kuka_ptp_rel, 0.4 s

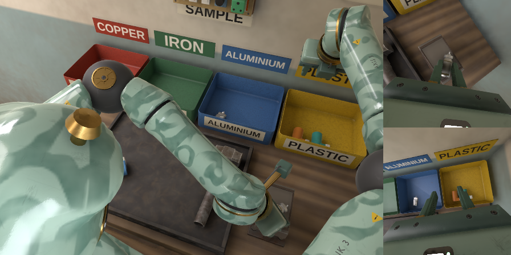R joints 120 25 -101 54 -108 82 -3, 736 -218 253, 50 7 -86, 16 -99 1, 48. L joints 120 -21 -106 91 -128 69 66, 410 -237 106, 45 -36 -82, -62 -79 0, 22. Torso joints 263. Base. Camera 86 -189 711, 58 29 -76, 45 -89 0

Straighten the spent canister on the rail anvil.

L: PTP_REL {A1 -2.69, A2 5.22, A3 0.98, A4 0.18, A5 5.39, A6 -9.33, A7 -16.76}
L: GRIP(0.4)
